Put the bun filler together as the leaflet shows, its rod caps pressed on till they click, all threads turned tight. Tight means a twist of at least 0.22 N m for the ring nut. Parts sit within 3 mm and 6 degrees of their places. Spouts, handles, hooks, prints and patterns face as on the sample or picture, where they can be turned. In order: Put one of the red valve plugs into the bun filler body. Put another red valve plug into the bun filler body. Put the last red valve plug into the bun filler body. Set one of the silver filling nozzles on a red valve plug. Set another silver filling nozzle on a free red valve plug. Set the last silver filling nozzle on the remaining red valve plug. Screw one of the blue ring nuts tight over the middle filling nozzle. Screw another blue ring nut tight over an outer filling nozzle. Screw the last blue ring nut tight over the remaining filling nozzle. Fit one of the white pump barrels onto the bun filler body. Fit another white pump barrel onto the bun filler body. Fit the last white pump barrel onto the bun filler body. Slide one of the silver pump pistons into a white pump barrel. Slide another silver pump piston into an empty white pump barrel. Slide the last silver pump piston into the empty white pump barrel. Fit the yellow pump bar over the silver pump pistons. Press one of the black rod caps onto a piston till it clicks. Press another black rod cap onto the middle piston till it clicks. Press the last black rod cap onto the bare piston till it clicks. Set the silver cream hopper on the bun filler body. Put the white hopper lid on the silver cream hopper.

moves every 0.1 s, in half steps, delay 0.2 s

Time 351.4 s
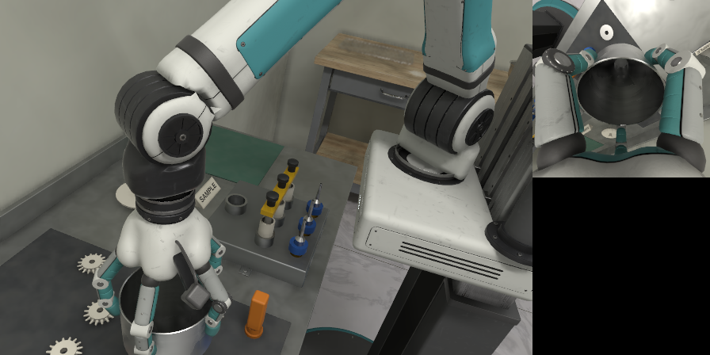C533 R484603341504600499411504546107t500437646i559480647m536549646r464549647l441481647e551481391

R518492609500506498500
R518494609
R515494607502504498500
R515494607502504498500
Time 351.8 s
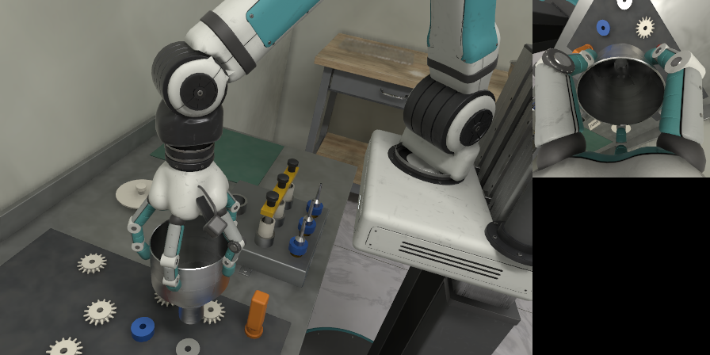C533 R487602365506600498413506549107t500437646i559480647m536549646r464549647l441481647e557476401

R518494609502504498500
R518492609502504498500m474466489l541510490
R518492609502504498500
R517494607502504498500
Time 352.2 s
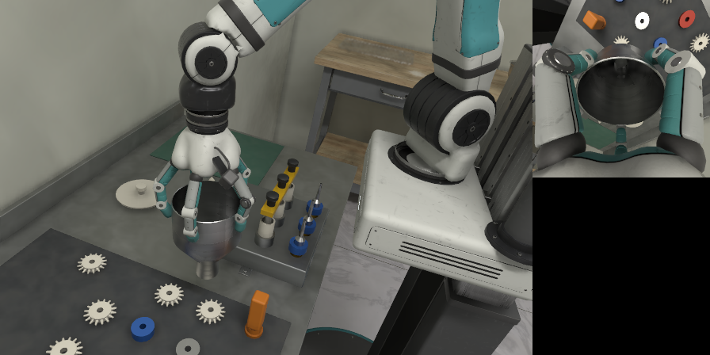C533 R490602388507600498415507552107t500437646i559480647m536549646r464549647l441481647e563474409

R515494607502504498500
R516494609502504498500
R516492609502504498500
R516492609502504498500
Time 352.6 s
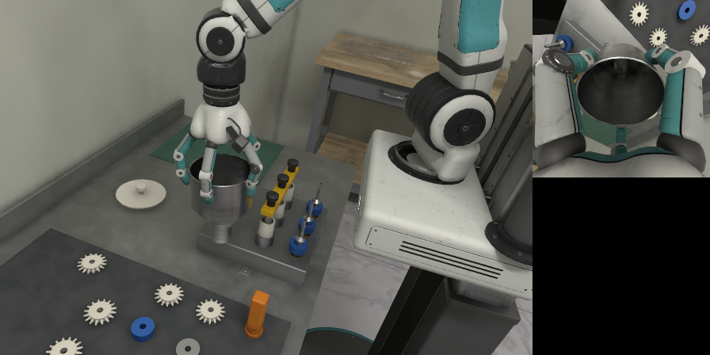C533 R494601414509600497417509554107t500437646i559481647m536549646r464549647l441481647e566473415

R515494607
R515496595502502498500
R513498579
R507506552
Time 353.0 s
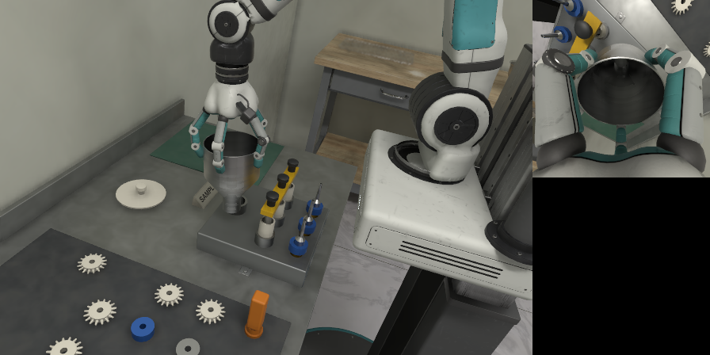C533 R497600436510599497418510556107t500437646i559481647m536549646r464549647l441481647e567473420

R503516524
R501512506
R502502502
hold
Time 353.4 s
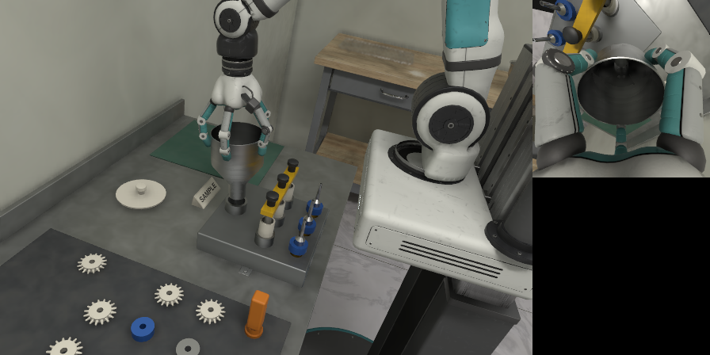C533 R498603443511599497418510556107t500437646i559481647m536549646r464549647l441481647e564473422

hold
R502500502
R502504502498500500500
R503508503
R503506503
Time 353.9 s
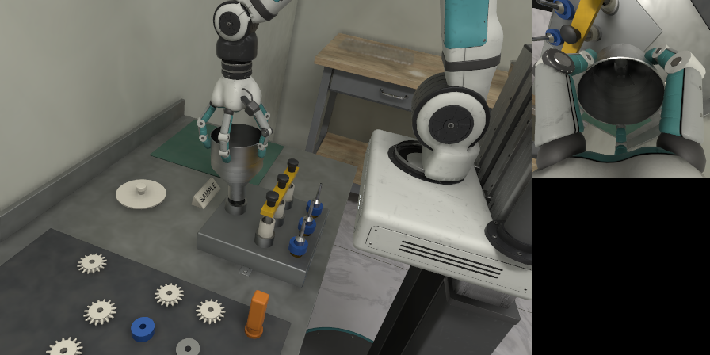C533 R498603443511599497418511556107t500437646i559481647m536549646r464549647l441481647e564474422

R502504502m475466489r527468489l541510490
R502502500498498500500
R500500502498492500500
R500500502498484502500
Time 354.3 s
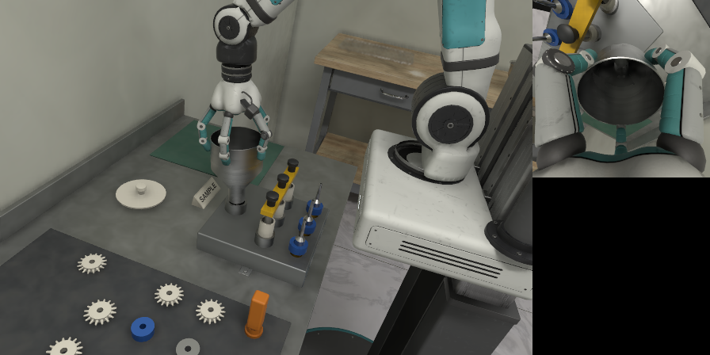C533 R498605443511599497418511556107t500437646i559481647m536549646r464549647l441481647e563474423

R504502499499478504500
R510502498499478506500
R512502497502480508500
R512504497502482508500
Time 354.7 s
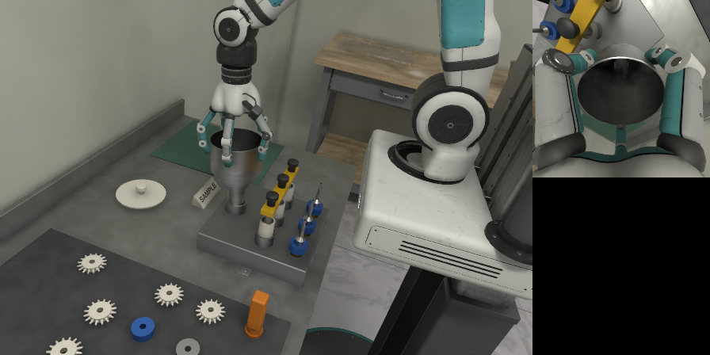C533 R498606443509600497411510545107t500437646i559481647m536549646r464549647l441481647e564474422

R512506497502484508500
R512510499502488508500
R512506499502490508500
R510504500501494506500
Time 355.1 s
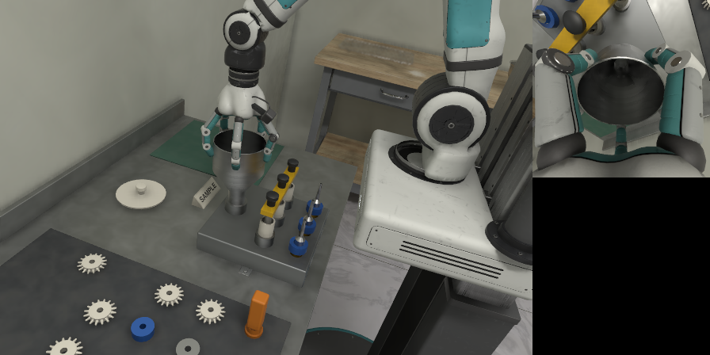C533 R500607442504600499406504534107t500437646i559480647m536549646r465549647l442481647e567473421

R508506500501498504500
R504508499
R502508500
R502508502
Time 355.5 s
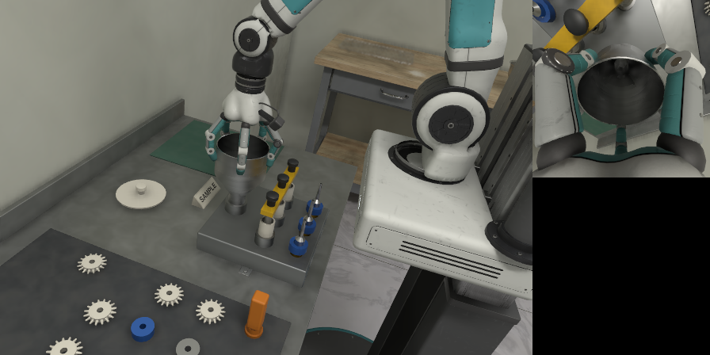C533 R502609442500600500405501530107t500437646i559480647m536549646r465549647l442481647e568472421

R502508502
R502508502
R502506502
R502506502
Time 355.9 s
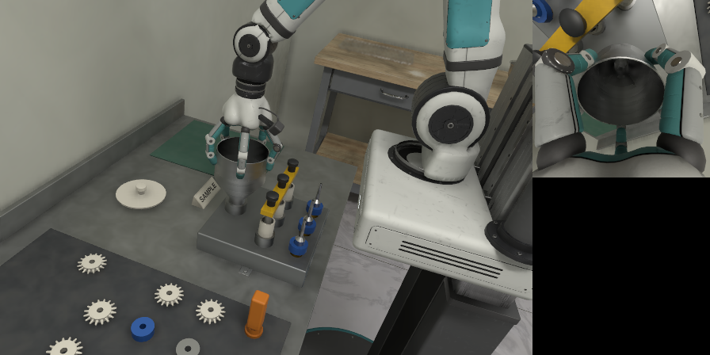C533 R501611442501600500405501530107t500437646i559480647m536549646r465549646l442481647e566473422

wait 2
R502502502
R502500502t500522498i469511495m480474494r521475494l531507495
Rt500507500i489504500m493491500r507491500l511502500
R502500502t500499500i500500501m500500501r500500501l500500501
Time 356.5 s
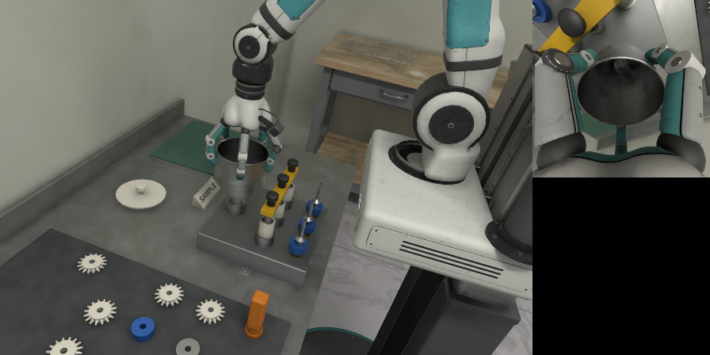C533 R501611442500600500405500530111t500435646i562480647m537550647r463550647l440481647e566473422

Ri501500500m500501500r500501500l499500500
hold
Rt500499500i500500499m500500499r500500499
Rt500498500i502499500m501501500r499502500l498499500
Rt500494500i506498500m505506500r495506500l494497500
Rt500492500i510497500m507510500r493509500l490496500
R502498502i507498500m505508500
Ri503499500r497504500
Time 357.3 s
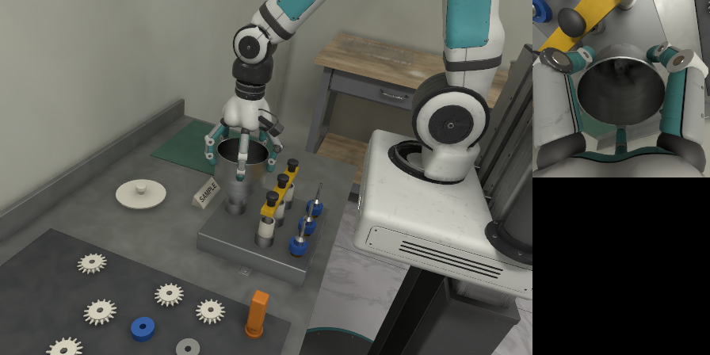C533 R501611442501600500405501530120t500431646i566478647m540554647r461554647l436479647e566473422

Rm500501500l499500500
hold
hold
R502496502
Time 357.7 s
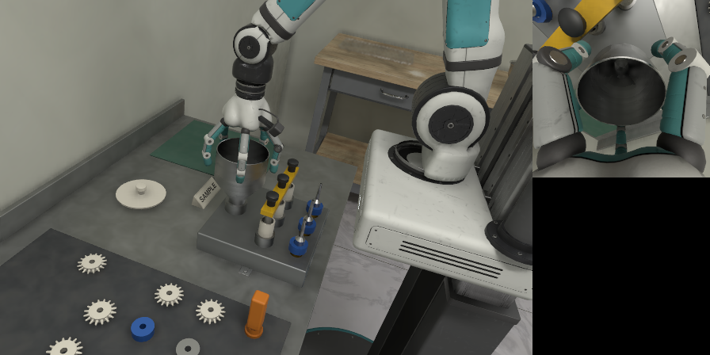C533 R502611442501600500405501530132t500426646i571477647m543560647r456560647l430477647e566473422

R502480502
R498460502t500503500i499501500m499499500r501499500l501500500
R483440506t500506500i496502500m497496500r503496500l504501500
R464432512t500509500i492503500m495493500r505493500l507502500
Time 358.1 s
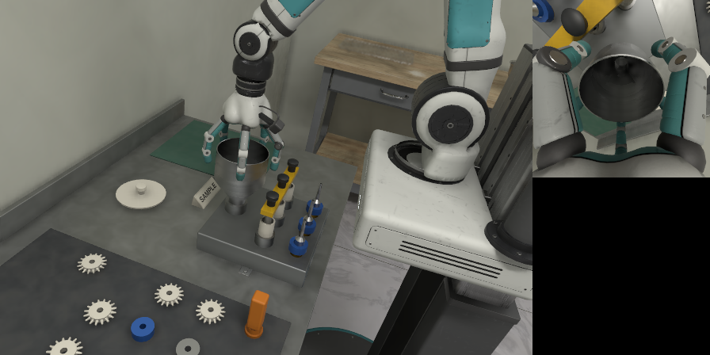C533 R501607442500600500405500530132t500426646i570477647m543560647r456560647l430477647e569472421

R436452518t500510500i490503500m494491500r506492500l510503500
R413478525i489503500m494491500r507491500l511504500
R402502530t500505500i489503500m494491500r507491500l511504500
R400512530t500504500i489503500m493491500r507491500l511504500
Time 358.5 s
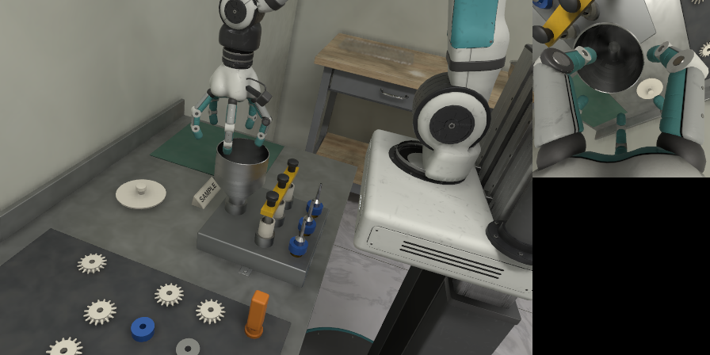C533 R485597447501600500405501530108t500438646i559481647m536550647r464550647l441481647e565473422

R404518527t500505500i489504500m493490500r507491500l511504500
R406520527t500506500i489504500m493490500r507490500l511504500
R408526527t500508500i489504500m493490500r507490500l511503500
R409534526t500509500i489504500m493490500r507490500l511503500
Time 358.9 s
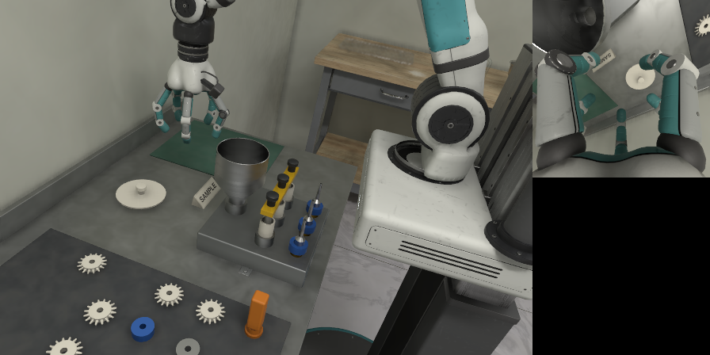C533 R464602452501600500405501530085t500444646i546485647m528539647r472539647l454485647e547481427

R417550524500502502500t500511500i488504500m493490500r507490500l511503500
R427564522t500511500i488504500m493491500r507490500l511504500
R442578517t500511500i488504500m493491500r507490500l511504500
R460588513501500504500t500511500i495502500m497496500r503495500l506502500
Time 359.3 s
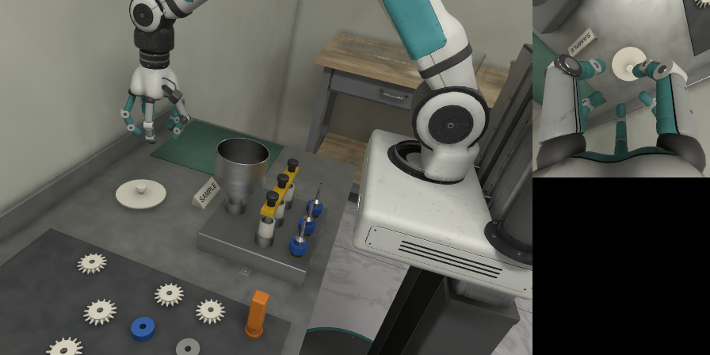C533 R448612457502600500405502531061t500456646i534489647m521529647r479529647l465488647e530494432

R479590509t500511501i495501500m497496500r503496500l506502500
R493584504t500506500i498500499m499498499r501498499l502501499
R498564502t500506497i488504495m493490495r507490495l512504495
R502542500t500502500i499500500m499499500r501499500l501500500
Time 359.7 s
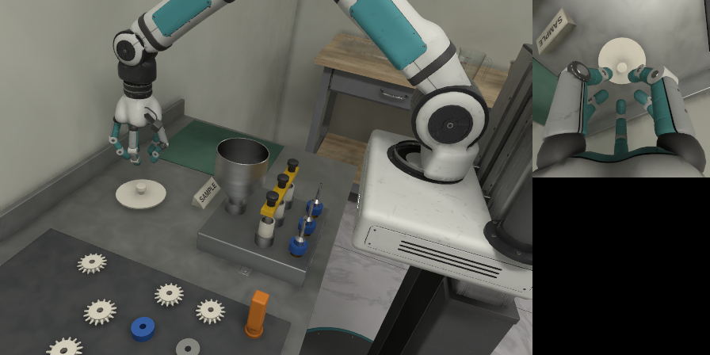C533 R442633459501600500405501531042t500469647i527491646m516523646r484522646l473491647e519506435

R504520499t500502499i498501499m499499499r501499499l502501499
Rt500511496i488504494m493490494r507490494l512504494
R502498502t500500501i503499501m502502501r498503501l497499501
Rt500499501i501499501m501501501r499501501l499499501
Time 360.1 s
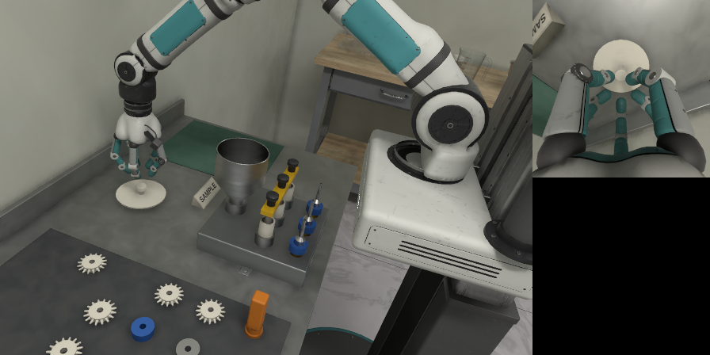C533 R442637458500600500405500531031t500473645i521493644m513518644r487518644l479493644e517509436

R502500502t500496503i509497504m505507504r495508504l491497504
R502516502m503504502r497504502
R502532502
R502544502
